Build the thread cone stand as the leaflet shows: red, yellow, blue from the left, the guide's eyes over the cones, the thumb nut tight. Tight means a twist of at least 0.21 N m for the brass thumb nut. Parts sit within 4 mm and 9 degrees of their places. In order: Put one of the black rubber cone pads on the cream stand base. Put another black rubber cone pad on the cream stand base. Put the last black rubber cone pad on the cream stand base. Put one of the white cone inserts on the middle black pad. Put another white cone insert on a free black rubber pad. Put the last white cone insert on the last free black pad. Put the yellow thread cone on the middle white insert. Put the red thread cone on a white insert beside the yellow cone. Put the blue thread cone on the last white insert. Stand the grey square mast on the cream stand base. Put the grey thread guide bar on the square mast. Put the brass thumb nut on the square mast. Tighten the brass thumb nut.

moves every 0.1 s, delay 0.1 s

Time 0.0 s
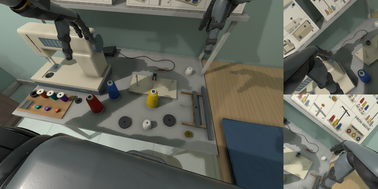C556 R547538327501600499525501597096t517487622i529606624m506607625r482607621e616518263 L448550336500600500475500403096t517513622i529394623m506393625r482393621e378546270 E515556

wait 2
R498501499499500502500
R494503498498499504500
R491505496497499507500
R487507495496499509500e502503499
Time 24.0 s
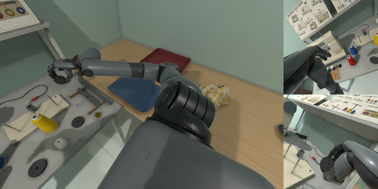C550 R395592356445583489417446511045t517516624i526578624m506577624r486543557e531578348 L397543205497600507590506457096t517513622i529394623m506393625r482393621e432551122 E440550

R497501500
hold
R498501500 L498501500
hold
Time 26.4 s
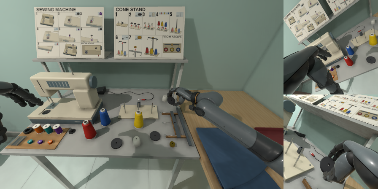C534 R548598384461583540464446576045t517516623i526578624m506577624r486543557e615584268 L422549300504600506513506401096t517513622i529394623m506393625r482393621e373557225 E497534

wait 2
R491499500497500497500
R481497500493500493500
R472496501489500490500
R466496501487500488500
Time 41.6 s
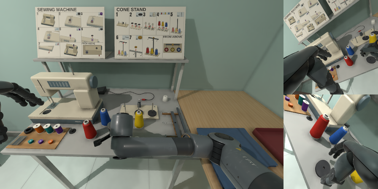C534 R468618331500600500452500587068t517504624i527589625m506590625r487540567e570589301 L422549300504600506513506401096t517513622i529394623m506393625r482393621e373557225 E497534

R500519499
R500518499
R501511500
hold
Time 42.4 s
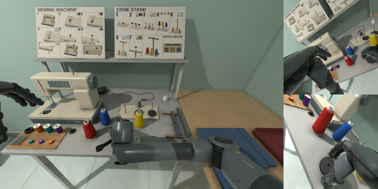C534 R468625331500600500452500588059t517509624i527584625m506585625r487540567e570591299 L422549300504600506513506401096t517513622i529394623m506393625r482393621e373557225 E497534

Rt499500500i500498500m500497500
Rt500504500i500499500m500500499r500500499
Rt501511499i500497499m500498499r500500497
Rt501516498i500494499m500494499
Rt501513498r500500497
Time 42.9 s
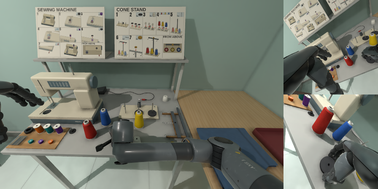C534 R468625331500600499452500588050t517514624i527581624m506580624r487540564e570591299 L422549300504600506513506401096t517513622i529394623m506393625r482393621e373557225 E497534

R500497500t501515498i499490499m500491499r500500497
R500490500m500491499r500500497
R501479508t501515498i499490499r500500497
R502471521r500500497
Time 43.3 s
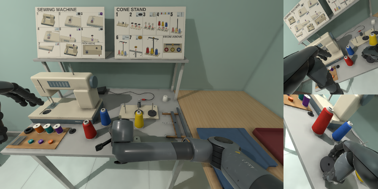C534 R468620332500600499452500588046t517516623i526578624m506577624r487540561e570590300 L422549300504600506513506401096t517513622i529394623m506393625r482393621e373557225 E497534

R503468532e498479512
R504469539r500501498
R505470543
R505471544
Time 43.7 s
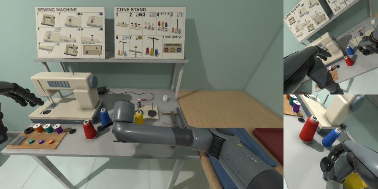C534 R470609345500600499452501588045t517516623i526578624m506577624r487541558e568581305 L422549300504600506513506401096t517513622i529394623m506393625r482393621e373557225 E497534

R504473544r500501499
R504476546
R505481548
R505488550
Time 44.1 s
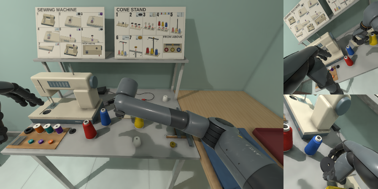C534 R471598365500600499452501588044t517516623i526578624m506577624r487542557e563573309 L422549300504600506513506401096t517513622i529394623m506393625r482393621e373557225 E497534

R505494546e486483506
R504498537
R503500524
R501501510
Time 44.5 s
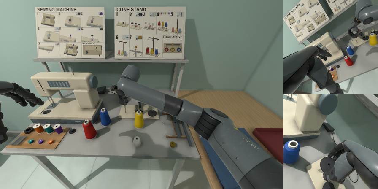C534 R473596383500600499452501588044t517516623i526578624m506577624r487542557e557567311 L422549300504600506513506401096t517513622i529394623m506393625r482393621e373557224 E497534

hold
R501500500
hold
R500503499
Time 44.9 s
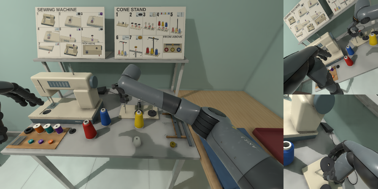C534 R473596384500600500452500588044t517516623i526578624m506577624r487542557e557567311 L422549300504600506513506401096t517513622i529394623m506393625r482393621e373557225 E497534

R500508498
R500511498
R500510499
R500514499
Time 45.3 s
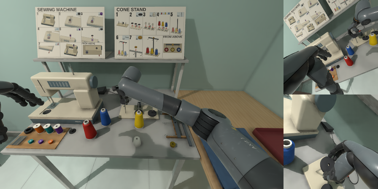C534 R473599384500600500452500588044t517516623i526578624m506577624r487542557e558569310 L422549300504600506513506401096t517513622i529394623m506393625r482393621e373557225 E497534

R500520499
R500526500
R500529500
R500530499
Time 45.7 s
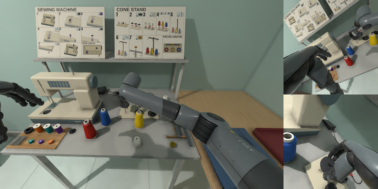C534 R473608384500600500452500588044t517516623i526578624m506577624r487542557e558574309 L422549300504600506513506401096t517513622i529394623m506393625r482393621e373557225 E497534

R500530499
R500525500
R501519500
R501511499
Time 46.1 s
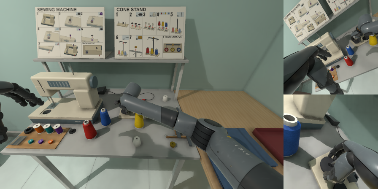C534 R473620384500600500452500588044t517516623i526578624m506577624r487542557e557579307 L422549300504600506513506401096t517513622i529394623m506393625r482393621e373557225 E497534

hold
R500501499
hold
hold
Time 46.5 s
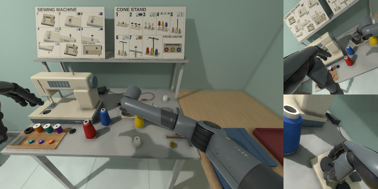C534 R473622384500600500452500588044t517517623i526578624m506577624r487542557e557579307 L422549300504600506513506401096t517513622i529394623m506393625r482393621e373557225 E497534

Rt501507499i500497500m500496499
Rt500499500i500499500m500499500
Ri500501500m500501500
Rt500499500i500501500m500501500
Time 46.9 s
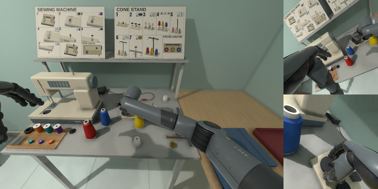C534 R473622383500600500452500588048t516515623i527579625m506579624r487542557e557579307 L422549300504600506513506401096t517513622i529394623m506393625r482393621e373557225 E497534

Rt500498500i500502500m500502500
Rt500498500i500502500m500502500
Rt500491500i501508500m500508500r500499504
Rt500493500i501509500m500509500r500499505
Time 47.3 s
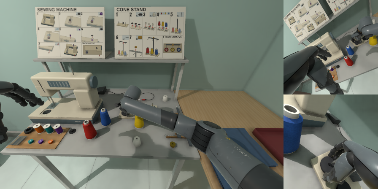C534 R473622383500600500452500588059t516509624i527585625m506584624r487541559e557579307 L422549300504600506513506401096t517513622i529394623m506393625r482393621e373557225 E497534

Rm500505500r500498506
Ri500501500r500499505
R500493501i500498500r500500504
R500482501e502489504
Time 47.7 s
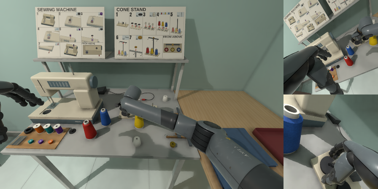C534 R473620384500600500452500588065t516507623i527588625m506587624r487540565e557579307 L422549300504600506513506401096t517513622i529394623m506393625r482393621e373557224 E497534

R500468500r500500502
R501458500i500499500r500500501
R501453497500499500500t501500500
R502452494500497500500
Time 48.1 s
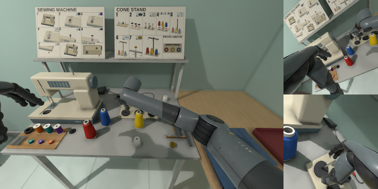C534 R473605383500600500452500588064t516506623i527587625m506587624r487540567e558572309 L422549300504600506513506401096t517513622i529394623m506393625r482393621e373557225 E497534

R506460484499492500500
R512475469499486500500
R517488460500483500500e538504493
R518495457500482500500
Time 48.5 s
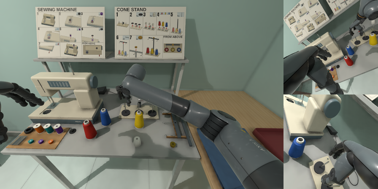C534 R478592372500600500437499578064t517506623i527587625m506587624r487540567e569570309 L422549300504600506513506401096t517513622i529394623m506393625r482393621e373557225 E497534

R518501456499481500500
R517507456499481499500
R517515457499481499500
R517523457498481500500
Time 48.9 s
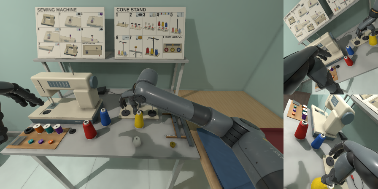C534 R485595353500600501418500558064t517506623i527587625m506587624r487540567e583575303 L422549300504600506513506401096t517513622i529394623m506393625r482393621e373557225 E497534

R517529457498481500500
R516532458499482500500
R514531463499484500500
R511526471499487500500
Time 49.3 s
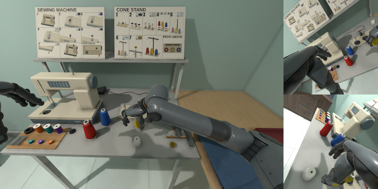C534 R492607336500600500406500535064t517506623i527587625m506587624r487540567e595581293 L422549300504600506513506401096t517513622i529394623m506393625r482393621e373557225 E497534

R507517481499492500500
hold
R501502498
hold
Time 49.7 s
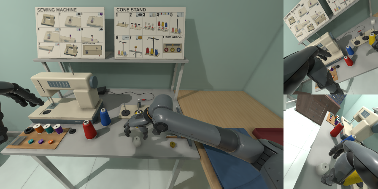C534 R494611331500600500404500528064t517506623i527587625m506587624r487540567e598583290 L422549300504600506513506401096t517513622i529394623m506393625r482393621e373557225 E497534

hold
R500506500
R499513500
R500519500
R500521500500499500500
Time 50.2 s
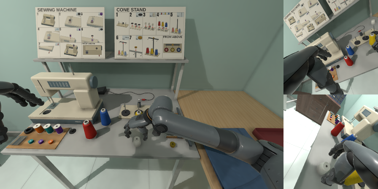C534 R494616331500600499404500528064t517506623i527587625m506587624r487540567e598585289 L422549300504600506513506401096t517513622i529394623m506393625r482393621e373557225 E497534

R500518500
R500514500
hold
R500502499
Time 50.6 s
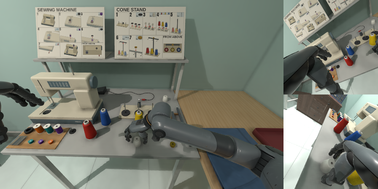C534 R494622331500600499404500528064t517506623i527587625m506587624r487540567e598587288 L422549300504600506513506401096t517513622i529394623m506393625r482393621e373557225 E497534

hold
hold
Rt500503500i500497500m500497500
Rt500509500i499491500m500492500
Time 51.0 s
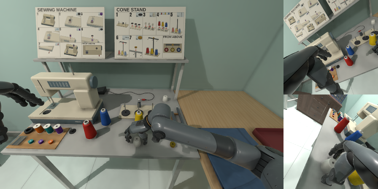C534 R494622331500600499404500528063t517507623i527586625m506587624r487540567e598587288 L422549300504600506513506401096t517513622i529394623m506393625r482393621e373557225 E497534

Rt500512500i499488500m500488500
Rt500512500i499488500m500488500
Rt500510500i499488500m500488500
Rt500509500i500495500m500493500
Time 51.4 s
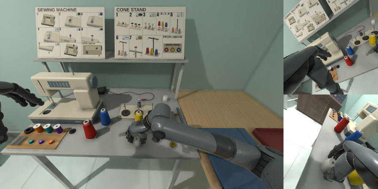C534 R494622331500600499404500528035t517521624i526571625m506572625r487540567e598587288 L422549300504600506513506401096t517513622i529394623m506393625r482393621e373557225 E497534

Rt500504500i500495500m500495500
Rt500500499i500498500m500499500
Rt501505499i500495499m500497499r500500498
Rt501509498i500494498m500496498r500500497
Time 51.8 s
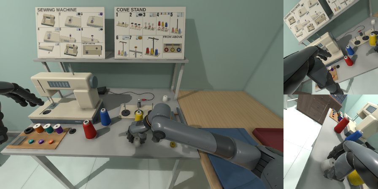C534 R494622331500600499404500528030t517522623i526569625m506568624r487540566e598587288 L422549300504600506513506401096t517513622i529394623m506393625r482393621e373557225 E497534

R500499500r500500497
R500492500t501511498i499493499m500495499r500500497
R500482502500501500500r500500497
R500469508500502500500r500500497
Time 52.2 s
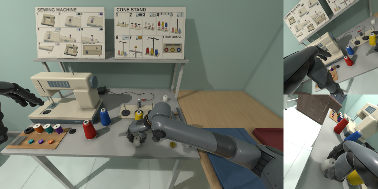C534 R494619331500600499404500528029t517522623i525568625m506567624r487540562e598586288 L422549300504600506513506401096t517513622i529394623m506393625r482393621e373557225 E497534

R500458514500504500500m500496499r500500497
R500452519500506500500
R501451523500507500500r500501497
R501452526500507500500
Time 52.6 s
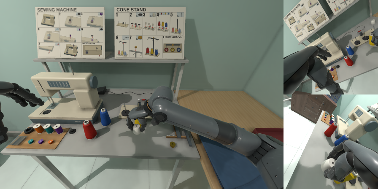C534 R494599339500600500407500536029t517522623i525568625m506567624r487541559e595578295 L422549300504600506513506401096t517513622i529394623m506393625r482393621e373557225 E497534

R501455530500508500500
R501463537500511500500r500501499
R501473544500513500500
R501488549500514500500t501512497r500501499
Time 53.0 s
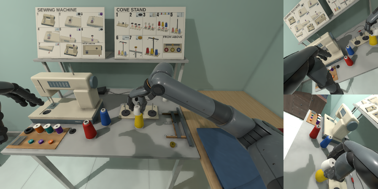C534 R494583357500600499414500552029t517522623i525568625m506567624r487542557e588569302 L422549300504600506513506401096t517513622i529394623m506393625r482393621e373557225 E497534

R502503552501515499500t501514497i499493498m500495498e482490511
R502516551501515499500t501515497i499492498m500494498
R502523548501514500500t502515497i499491498
R502524538501511500500
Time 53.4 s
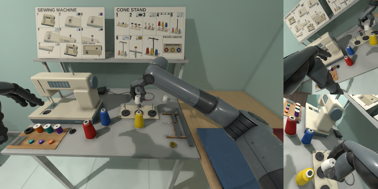C534 R495588376500600498426501567028t516523623i525568625m506567624r486542556e580567307 L422549300504600506513506401096t517513622i529394623m506393625r482393621e373557224 E497534

R501520528502508500500
R501512514
R501505504501502500500
Rt501513497i499492498m500495498
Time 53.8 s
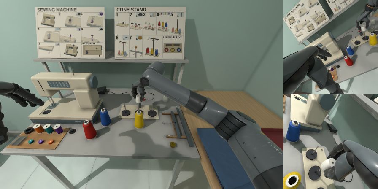C534 R495594384500600499431501572028t517523623i525568625m506567624r486542556e576568307 L422549300504600506513506401096t517513622i529394623m506393625r482393621e373557224 E497534

Rt501510498i500493498m500496498
R499501500
R498505500m500496499
R498509499
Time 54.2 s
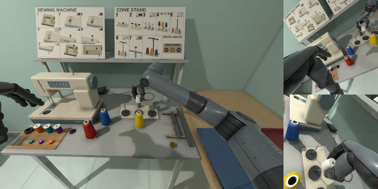C534 R495594384500600500431500572028t517523623i525568625m506567624r486542556e576569307 L422549300504600506513506401096t517513622i529394623m506393625r482393621e373557224 E497534

R499511499
R500511499
R500515500
R500520500
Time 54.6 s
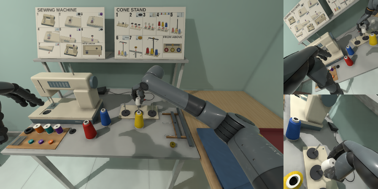C534 R495600384500600500431500572029t517523623i525568625m506567624r486542556e576571307 L422549300504600506513506401096t517513622i529394623m506393625r482393621e373557225 E497534

R500525500
R500528500
R500528500
R500526500
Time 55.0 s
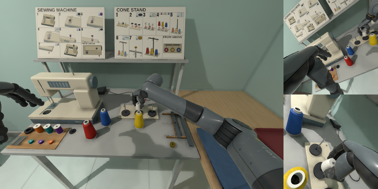C534 R495611384500600499431501572029t517522623i525568625m506567624r486542556e576576305 L422549300504600506513506401096t517513622i529394623m506393625r482393621e373557224 E497534

R500520500
R500514500
R500507499
hold
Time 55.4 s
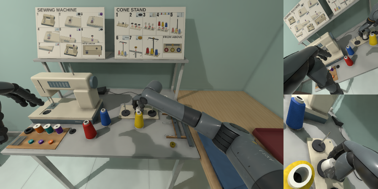C534 R495618384500600499431500572029t517522623i525568625m506567624r486542556e576579304 L422549300504600506513506401096t517513622i529394623m506393625r482393621e373557224 E497534

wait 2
Rt501505499i500497499m500498499
Rt500501500i500499500m500499500
Rt500499500i500501500m500501500
Rt500498500i500502500m500502500
Rt500498500i500502500m500503500
Rt500497500i500503500m500503500
Rt500493500i501509500m500509500r500499504
Rt500488500i501514500m500514500r500498506
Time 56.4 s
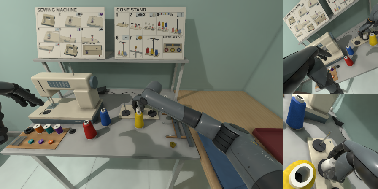C534 R495618383500600499431500572039t516517623i526574625m506573625r487542557e576579304 L422549300504600506513506401096t517513622i529394623m506393625r482393621e373557224 E497534

Ri501512500m500513500r500498508
hold
Rr500500504
Ri500501500
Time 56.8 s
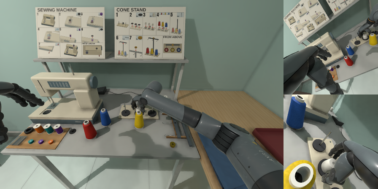C534 R495618383500600499431500572061t516507623i527585625m506586625r487540566e576579304 L422549300504600506513506401096t517513622i529394623m506393625r482393621e373557224 E497534

hold
Rr500500501
R500493500
R500481500
R500467500e503484505
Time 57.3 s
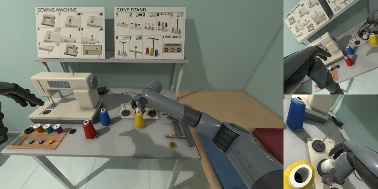C534 R495614383500600500431500572062t516507623i527586625m506586625r487540567e576578304 L422549300504600506513506401096t517513622i529394623m506393625r482393621e373557224 E497534

R500457500e502479507
R510455499502500502500e511483502
R525462496505501507500
R541476494508502511500
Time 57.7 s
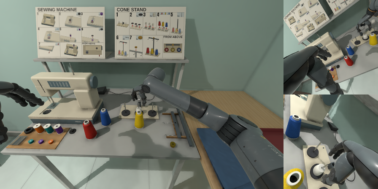C534 R501595383494600505432492573062t516507623i527586625m506586625r487540567e583572304 L422549300504600506513506401096t517513622i529394623m506393625r482393621e373557224 E497534

R552489493510502514500
R557498492511503515500
R557503492511503515500
R557507492511503515500
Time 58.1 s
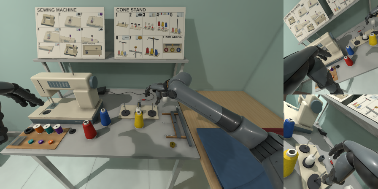C534 R521594380475595520439469572062t516507623i527586625m506586625r487540567e604579287 L422549300504600506513506401096t517513622i529394623m506393625r482393621e373557224 E497534

R557510492511502515500
R552511493510502514500
R542510495509502511500e521500463
R527507497506502507500
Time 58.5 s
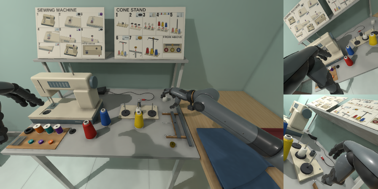C534 R542597378458584535449447568062t516507623i527586625m506586625r487540567e616581267 L422549300504600506513506401096t517513622i529394623m506393625r482393621e372557225 E497534

R512503499502501503500
hold
hold
hold
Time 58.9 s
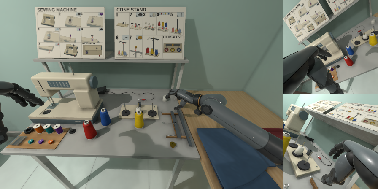C534 R545597378456582537452444567062t516507623i527586625m506586625r487540567e618581265 L422549300504600506513506401096t517513622i529394623m506393625r482393621e373557225 E497534

B502500503
B509500511
B519500523
R498502503 B529501538
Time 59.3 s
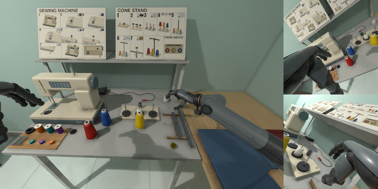C534 R545597378456582537452444567062t516507623i527586625m506586625r487540567e618581266 L422548300504600507513506401096t517513622i529394623m506393625r482393621e372557226 E497534

L498502503 B538502551
B545503561
R498500500 B552504567
B558505573
